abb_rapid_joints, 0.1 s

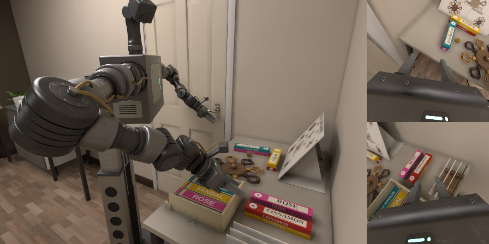R joints 0 90 -41 134 1 -36 -98, 435 -416 1049, 76 14 -64, 18 -98 0, 36. L joints 70 86 -121 130 14 -35 -104, 433 418 1008, 75 -13 -65, -18 -98 0, 60. Torso joints 876. Base. Camera 320 -937 1423, -7 95 -30, 100 6 -4
T_ROB_R: MoveAbsJ [-0.3,90.2,-40.9,134.4,1.3,-36.2,-97.5], vmax, fine, tool0;
T_ROB_R: g_MoveTo 35.7;
T_ROB_L: MoveAbsJ [69.8,85.9,-121.3,129.9,13.6,-35.2,-103.9], vmax, fine, tool0;
T_ROB_L: g_MoveTo 60.1;
Set_torso [875.6];
Set_base [0.0,0.0,0.0];

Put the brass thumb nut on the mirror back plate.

T_ROB_R: MoveAbsJ [-0.2,90.1,-40.8,134.4,1.1,-36.1,-97.5], vmax, fine, tool0;
T_ROB_L: MoveAbsJ [69.7,86.0,-121.4,129.9,13.7,-35.1,-104.0], vmax, fine, tool0;
Set_base [-3.8,-0.2,7.0];
